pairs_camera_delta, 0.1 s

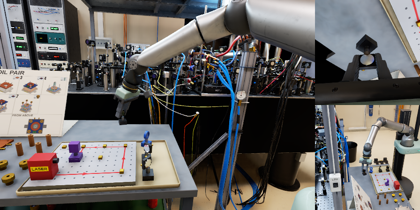R -156 36 687, -38 84 39, -41 23 -88, 29. Camera 334, 4 -96 -27

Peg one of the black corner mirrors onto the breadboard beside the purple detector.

position x=-35 y=+7 z=-39 rotation rx=-0.2 ry=+3.9 rz=+1.1 grip=-29
